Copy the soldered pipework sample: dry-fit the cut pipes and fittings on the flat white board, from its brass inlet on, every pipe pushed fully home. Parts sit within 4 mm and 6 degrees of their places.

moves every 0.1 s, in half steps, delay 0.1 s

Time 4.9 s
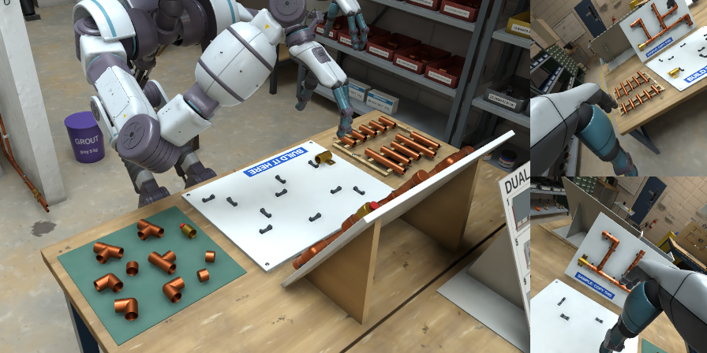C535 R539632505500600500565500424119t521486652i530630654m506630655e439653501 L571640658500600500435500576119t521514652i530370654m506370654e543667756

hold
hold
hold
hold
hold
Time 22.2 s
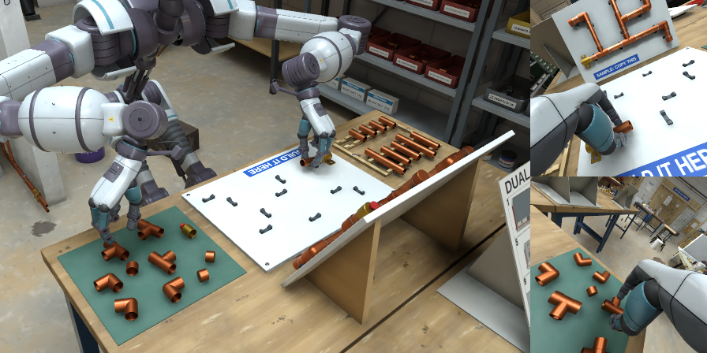C535 R428683458501600500435500424020t521530653i522587655m509555593e332634496 L540690548488599490432499573006t522460653i524424654m509444579e583643676

R504510477500506500500 L500508503
R503518479500506500500 L503508503501500498500
R502526486 L503504505
R500530494 L503500505
R500532500 L503498503
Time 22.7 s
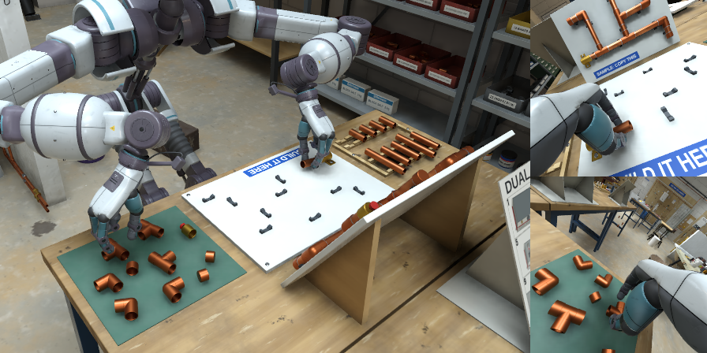C535 R429687453501600500432501427020t521530653i522587655m509555593e335635495 L540692549491599492432499573006t522460653i524424654m509444579e583643676

R500530500e503502500 L503496503
R500528500 L503496503501500498500
R500522500 L505498504
L505500504503500497500
R500504500 L505500504504498495500
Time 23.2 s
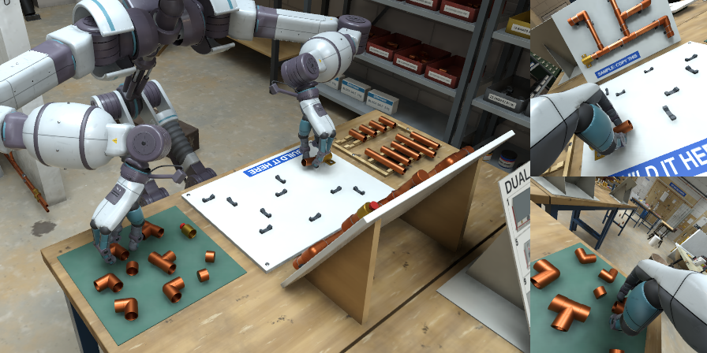C535 R429694453501600500432501427020t521530653i522587655m509555593e335636495 L541691550491599493432499573006t522460653i524424654m509444579e583643677

L503500503
L502500501501500498500
hold
hold
R500498503500502500500t501503500i501495500 Lt501492498i501508498
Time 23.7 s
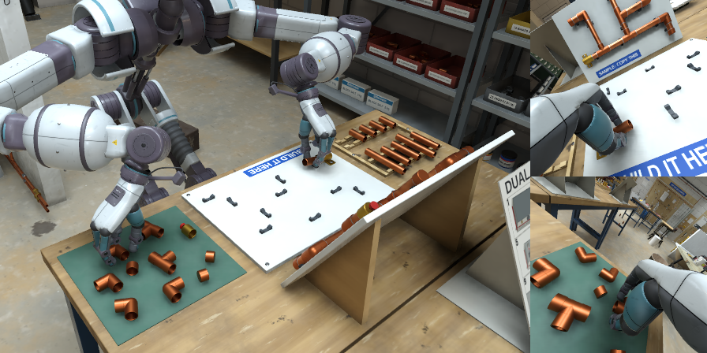C535 R428695453501600500432501427020t521530653i522587655m509555593e335637495 L542692550493600494432499573006t522460653i524424654m509444579e583642676

R500498503500504500500t501504500i501494500 Lt499500500i500501500
R502498501i501494500 Lt500501500i500499500
Rt500503500i501494500
Rt500503500i501494500 Lt500501500i500499500
Rt500503500i501494500
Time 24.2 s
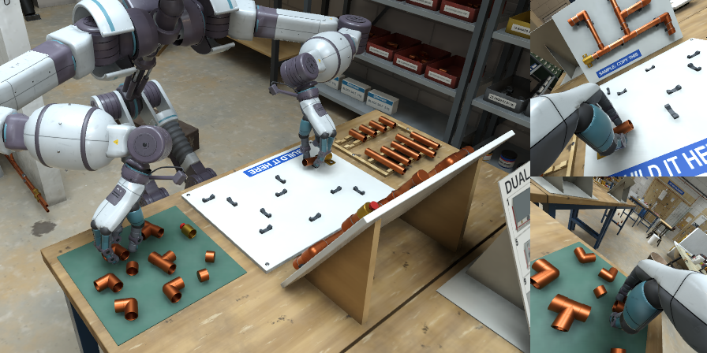C535 R429694453501600500431501428013t522534653i523580655m508555593e335637495 L542691550493600494431499573009t522462653i524422655m509444579e583642676

Rt500501500i500496499 Lt500505500i499495500m500500501
Rt501508498i501491497m500500497 L497502497t500505500i499494500m500501506
Rt501515496i502485495m500499496 L483502486504500495500m500502509e502492467
Rt501518495i502484494 L468504473506502492500t499502500m500502509e499492436
Rt502518495i503483494m500500496 L459504465509502489500m500502505e496496418
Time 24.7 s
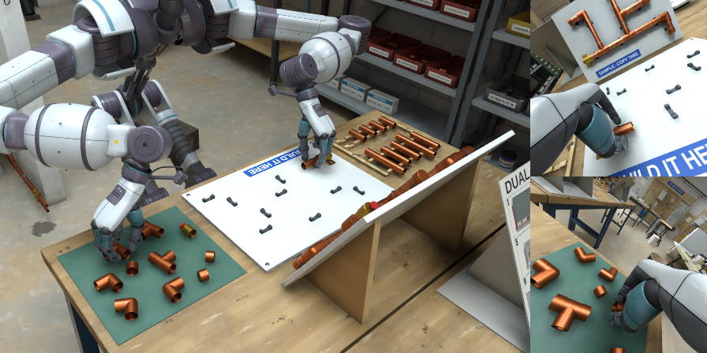C535 R429694454501600500431500428009t521535653i524576655m509554590e335637495 L540692549495600496432500573016t522468653i523416655m509446586e583641670

Ri503483495m500500496 L460504466509502489500m500500503e495498422
Rm500500496 L476502479m500500503
Rm500500496
Lm500499502
Rm500500496 L500500500
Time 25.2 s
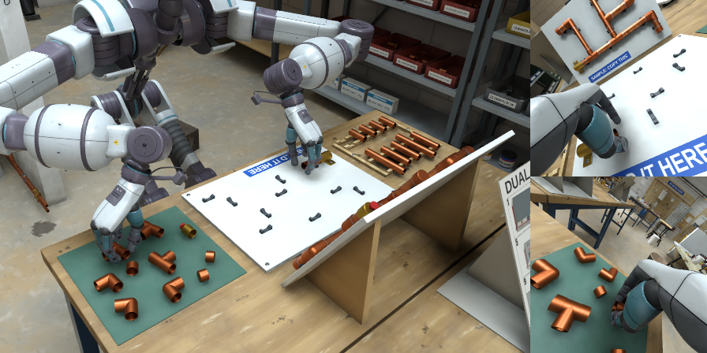C535 R429694453501600500431501428009t521536653i524576655m509554584e335637495 L534693544501600501432500574017t521468653i523416655m509447592e582641659

Lt500499500i500502500
Rm500501497 Lt500496500i500505500
Li500505500
Lt500496500i500506500
Lt500497500i501505500
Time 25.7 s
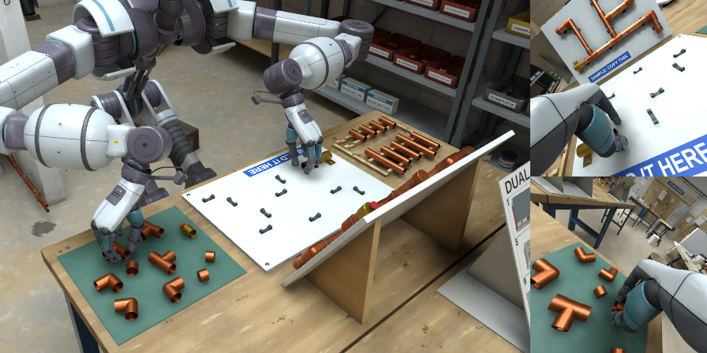C535 R429694453501600500431501428009t521536653i524576655m509555580e335637495 L534693543501600501432500574012t521465653i523420655m509446592e582641659

Lt500497500
Lt500497500
Lt500496500i500501500
Lt500498499i500504499
Lt499500500i500501500
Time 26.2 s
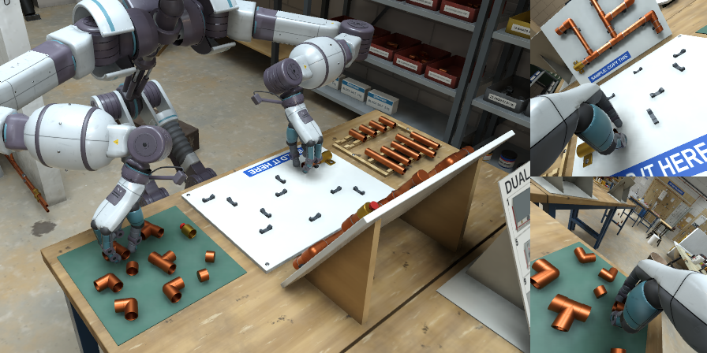C535 R429694453501600500431501428009t521536653i524576655m509555580e335637495 L534693543501600501432500574005t522460653i524425655m509446592e582641659

Lt499500500i500501500
L503500503t500495499i500504499m500500499
L506500505t500500501i500499500m500500501
L509498508t500500501
L511498509
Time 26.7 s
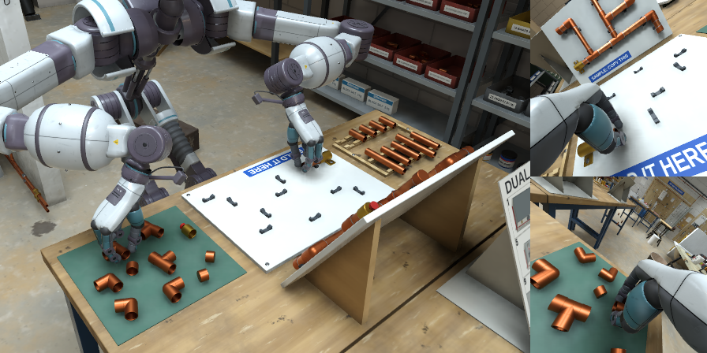C535 R429694453501600500431501428009t521536653i524576655m509555580e335637495 L534693544501600501432500574000t521457652i524429654m509446592e582641660

L511500509
L511502509
L509500505
hold
L502500501
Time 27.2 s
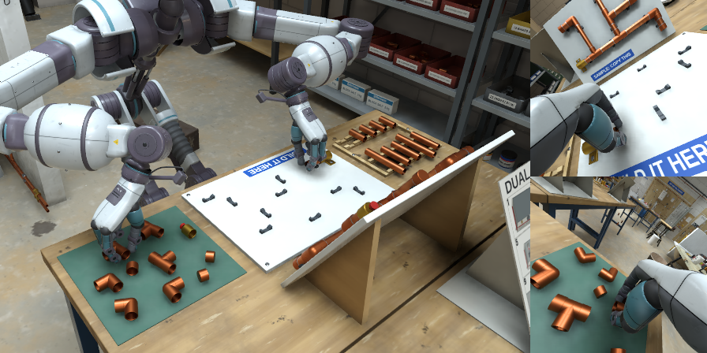C535 R429694453501600500431501428009t521536653i524576655m509555580e335637495 L537692546501600501432500574003t521459654i524425655m509446593e582641664

hold
L500500500
hold
R500496500 Lt500501499i499498500
R500478500 L498498499t500504500i499495500
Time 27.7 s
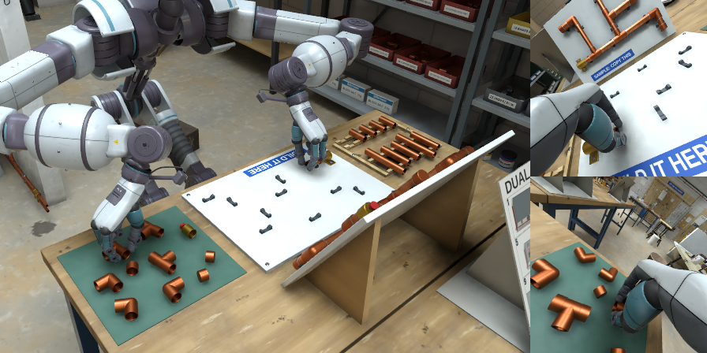C535 R429694453501600500431501428009t521536653i524576655m509555580e335637495 L537692546501600501432500574003t521459654i524425655m509446593e583641664

R503456503 L495490496t500507500i499493500
R521438518500492500500 L497472497
R543434536499484502500e526470488 L503454503500496500500e503474500
R564448554497476503500e541464483 L527446515500486500500e504468514
R576468565498472506500e554468480 L553448527500474500500i500499500e505472528
